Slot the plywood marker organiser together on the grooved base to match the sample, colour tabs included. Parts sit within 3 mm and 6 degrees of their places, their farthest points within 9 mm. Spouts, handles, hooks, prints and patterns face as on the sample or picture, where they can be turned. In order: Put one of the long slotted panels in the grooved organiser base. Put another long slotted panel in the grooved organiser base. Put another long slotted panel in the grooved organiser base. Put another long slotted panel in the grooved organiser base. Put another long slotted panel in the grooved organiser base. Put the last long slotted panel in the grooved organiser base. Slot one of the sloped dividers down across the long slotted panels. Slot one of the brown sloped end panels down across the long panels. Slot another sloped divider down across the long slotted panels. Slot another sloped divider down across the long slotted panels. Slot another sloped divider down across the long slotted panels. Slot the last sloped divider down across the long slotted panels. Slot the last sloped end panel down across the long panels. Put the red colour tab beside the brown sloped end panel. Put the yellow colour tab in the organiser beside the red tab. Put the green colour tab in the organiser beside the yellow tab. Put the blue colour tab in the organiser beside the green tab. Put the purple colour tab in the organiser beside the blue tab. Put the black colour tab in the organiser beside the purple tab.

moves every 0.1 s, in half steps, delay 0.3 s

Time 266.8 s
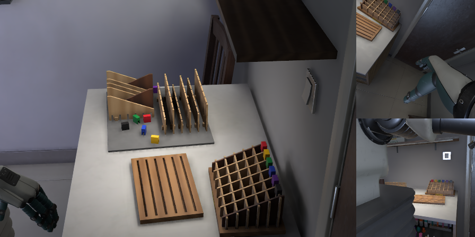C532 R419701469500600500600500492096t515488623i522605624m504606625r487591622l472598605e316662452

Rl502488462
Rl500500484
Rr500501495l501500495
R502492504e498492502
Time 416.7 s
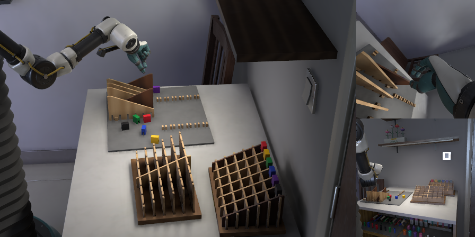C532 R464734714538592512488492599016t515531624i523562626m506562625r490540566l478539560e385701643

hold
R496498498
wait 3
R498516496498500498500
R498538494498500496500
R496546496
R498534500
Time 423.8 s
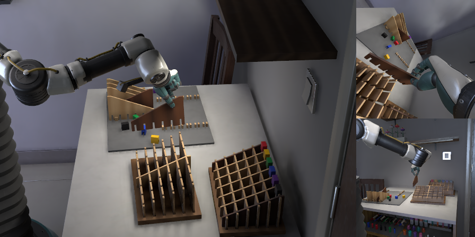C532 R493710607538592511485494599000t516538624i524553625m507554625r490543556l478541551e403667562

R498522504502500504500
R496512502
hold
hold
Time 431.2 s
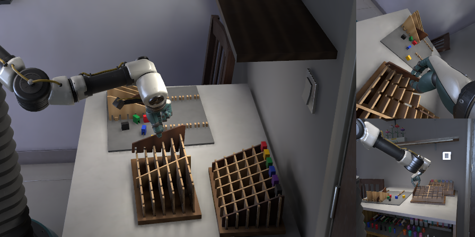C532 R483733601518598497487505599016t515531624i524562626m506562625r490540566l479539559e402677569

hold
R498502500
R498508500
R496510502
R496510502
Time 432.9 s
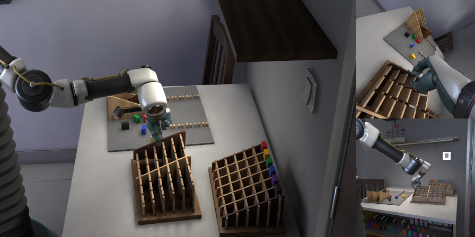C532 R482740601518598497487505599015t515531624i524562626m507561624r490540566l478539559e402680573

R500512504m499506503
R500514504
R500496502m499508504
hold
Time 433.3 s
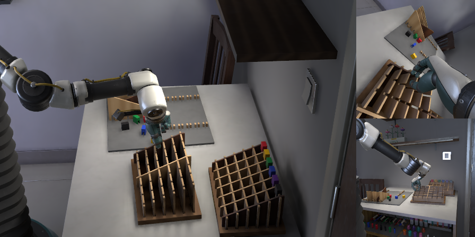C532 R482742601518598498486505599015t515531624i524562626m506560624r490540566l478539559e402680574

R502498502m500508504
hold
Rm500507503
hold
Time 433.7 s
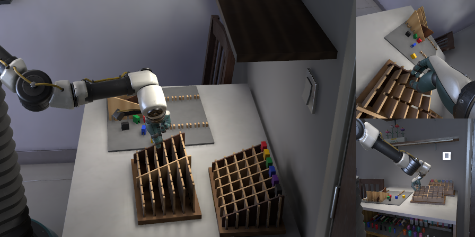C532 R482742601518598498486505599016t515531624i524562626m506562625r490540566l478539559e402680574

R502490504m501507502
R500464506
R495442518500500502500
R482434541498500506500m500497499
R469448567500500510500m500494498
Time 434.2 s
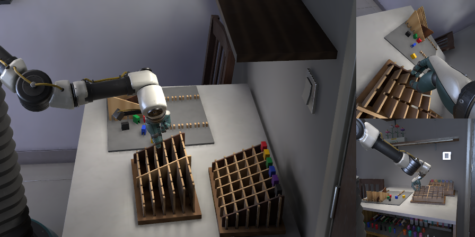C532 R482741601518598497487505599018t515531624i524562626m506566627r490540566l478539559e402679572

R462470586501500514500
R460490596501502516500
R460498602501502516500
R462498600501502516500
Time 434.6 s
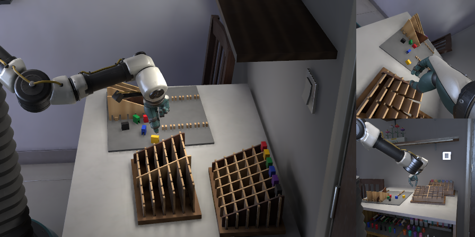C532 R479730611513599497486504599017t515531624i524562626m507564626r490540566l478539559e402680572

R460498600501500516500
R458498598501500516500
R458498600501502516500
R458498600501502516500
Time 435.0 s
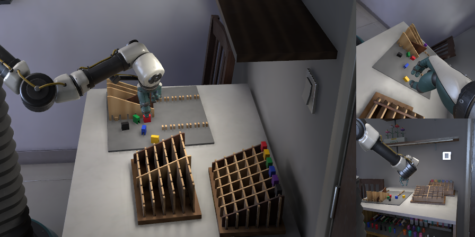C532 R470730632501600498487502599016t515531624i524562626m507563626r490540566l478539559e401688586

R458498598501502516500
R458498598501502516500
R460498598501502514500
R460498598501500514500
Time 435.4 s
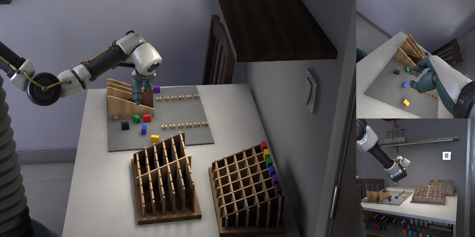C532 R462730653489599498488501599016t515531624i524562626m507563626r490540566l478539559e400693603

R458498596501500516500
R458498598501502516500
R460498596501502514500
R460500598503502514500
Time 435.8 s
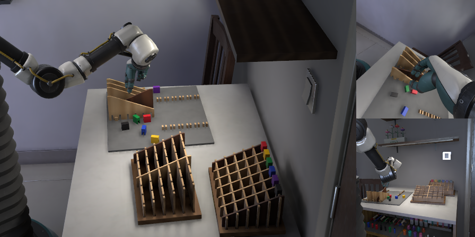C532 R453730674477597499489499599016t515531624i524562626m507563626r490540566l478539559e398694621

R458502598503502516500
R463510584501502514500
R474522557500502508500
R485526529500502504500
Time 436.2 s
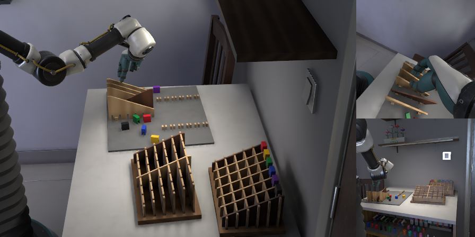C532 R445731695466594500490497599016t515531624i524562626m507563626r490540566l478539559e396690637

R492514510
hold
hold
hold
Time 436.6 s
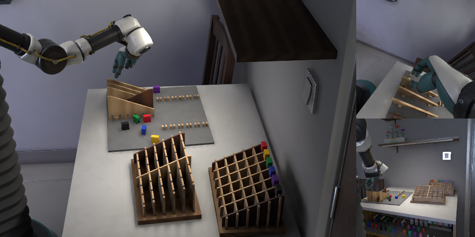C532 R440736705460592500492496600016t515531624i524562626m507563626r490540566l478539559e395687643

hold
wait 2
R496516498
R496534496502500500500
R496538498
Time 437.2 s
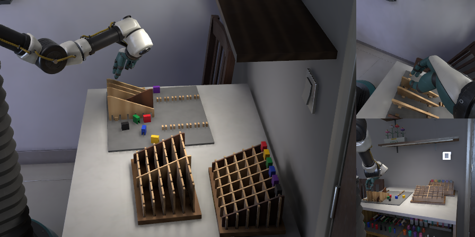C532 R440736705461592500492496600016t515531624i524562626m507563626r490540566l478539559e395687643

R498528500
R496514500
R496502500500500498500
hold
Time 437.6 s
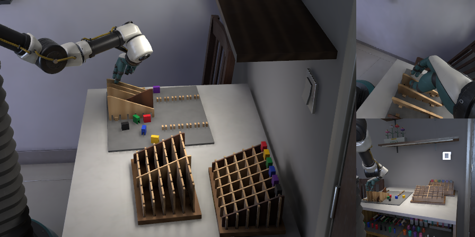C532 R440742705460592501492495600016t515531624i524562626m507563626r490540566l478539559e396686643

hold
Rt500504500i500495500m500494500
R498500500
Rt500504500i500494500m500494500
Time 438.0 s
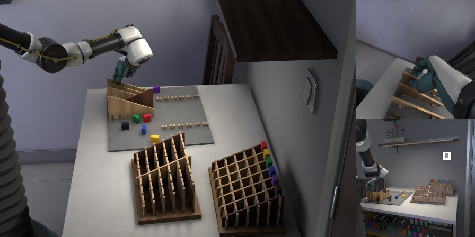C532 R440744705461592501492495600016t515531624i524562626m507563626r490540566l478539559e396687643

Rt499504500i500494500m500494500
R496498500t499504500i500494500m500494500
Rt500504500i500495499
R496500498t500504499i499498499m499497498
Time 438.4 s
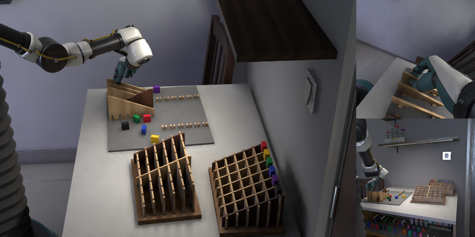C532 R440744705461592501492495600006t516535624i524557626m507556626r490540566l478539559e396686643

Rt501511496i498496498m499495497r500500498l501501498
Rt502517493i498493497m499493495r500500497
R498496500t502517493m499492496l501501497
R498484500t502517494i498491497m499491496r500500497
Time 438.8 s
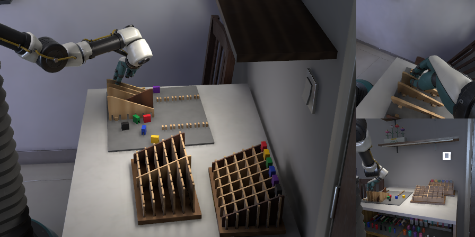C532 R440744705461592501492495600002t515536625i524553626m507553626r490540566l478539559e396686643

R498466500m499491496r500500497l500500498
R496444500l500500498
R496424500r500500497l500500498
R496404500
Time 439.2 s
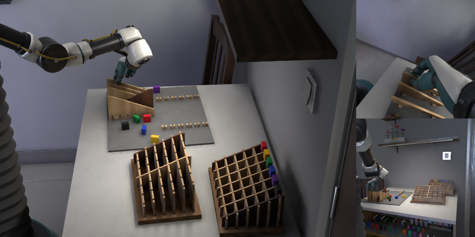C532 R440743705461592501492495600000t515538624i523553625m506553626r490540563l479540556e395687643

R496396500r500501497l500501498
R496408500
R498428500
R498458500r500501498l500501498
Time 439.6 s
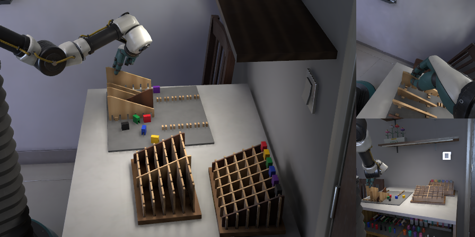C532 R440727705461592501492495600000t515538624i523552626m506553626r490540560l479540554e395688642

hold
hold
hold
R507494478500516500500r500502499
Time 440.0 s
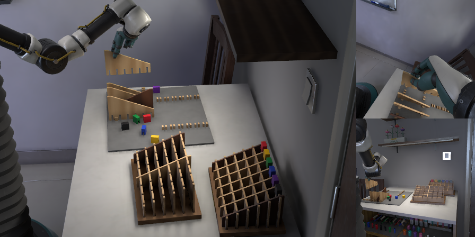C532 R440714705461592501492495600000t515538624i523552626m506553626r490541557l478541552e396687642

R520492451500534500500
R531492427500550500500
R536494414500562500500
R538494408500568500500
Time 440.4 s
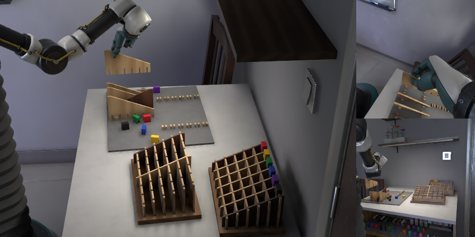C532 R442714702461592504500495600000t515538624i523552626m506553626r490543556l478542551e395691636

R538494408502568500500
R536494410502566500500
R538494410500568502500
R538494412500566502500
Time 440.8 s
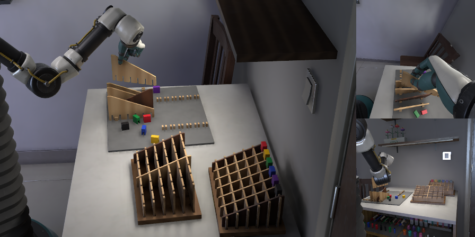C532 R450713684467592521543495590000t515538624i523552626m506553626r490543556l478542551e392700612

R538494410500568500500
R536494410500568500500
R536494412500566500500
R536494414500566500500
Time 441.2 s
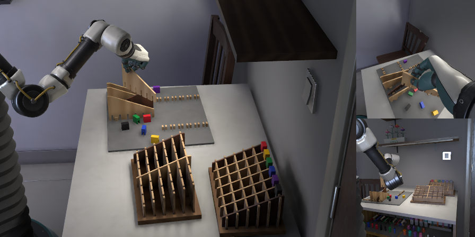C532 R459713666480592535580495559000t515538624i523552626m506553626r490543556l478542551e388701589

R536494414500568500500
R538494414498568500500
R540496414498568500500
R538496414498568500500
